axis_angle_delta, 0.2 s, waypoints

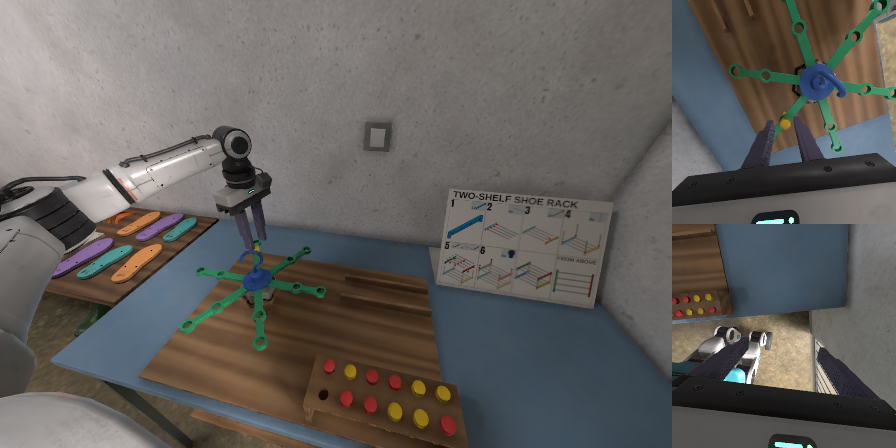R 310 -320 320, 0 0 -100, 0 -100 0, 128. L 490 453 178, 0 0 -100, -100 -1 0, 36. Base. Camera 150 40 552, 75 37 -55, 44 -90 0

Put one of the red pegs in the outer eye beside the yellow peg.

right position: 0.0 0.0 -0.1
left position: 0.5 -9.9 0.2; rotation: -0.01 0.01 1.00 15.9
base: -0.1 0.0 0.0
